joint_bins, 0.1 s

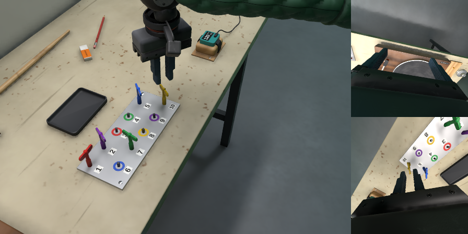R joints 85 47 -76 83 84 -99 70, 900 -361 96, 0 0 -100, 57 82 0, 20. L joints 81 42 -60 105 -91 115 -119, 753 200 212, 0 0 -100, 0 100 0, 110. Torso joints 515. Camera 632 128 576, 29 -60 -74, -90 -44 1

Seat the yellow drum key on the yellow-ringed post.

126 128 128 128 128 130 128 45 128 128 128 128 128 128 128 255 128
